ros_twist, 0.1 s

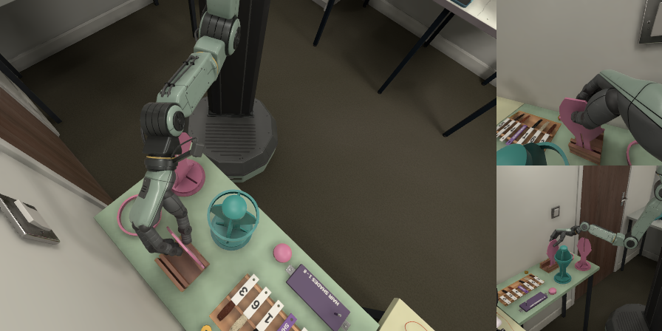R 756 -120 225, 56 44 -70, 73 -67 16, 7, tips 20 43 149, 27 71 150, 5 68 150, -16 67 146. Base. Camera 832 -22 824, -39 8 -92, 2 100 8

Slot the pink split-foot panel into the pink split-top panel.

twist: {linear: {x: 0.000, y: 0.000, z: 0.000}, angular: {x: 0.00, y: 0.00, z: 0.00}}
gripper: {position: 0.000}
thumb: {thumb_x: 0.000, thumb_y: 0.011, thumb_z: 0.000}
index: {index_x: 0.000, index_y: -0.024, index_z: 0.001}
middle: {middle_x: 0.000, middle_y: -0.012, middle_z: 0.000}
ring: {ring_x: 0.000, ring_y: -0.016, ring_z: 0.000}
cmd_vel: {linear: {x: 0.000, y: 0.000}, angular: {z: 0.00}}
